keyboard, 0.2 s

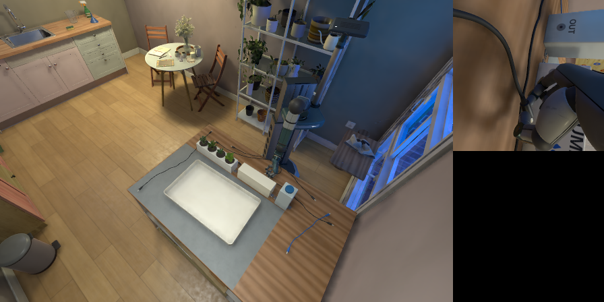R 329 1319 851, -66 75 -10, 21 5 -98, 4, tips 17 31 107, 19 55 109, 7 45 63. Base. Camera 2159, 1 77 63, 100 -2 0

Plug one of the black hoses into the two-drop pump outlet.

> a1 r8 i5 q4 j2 x3 thumb 1 0 0
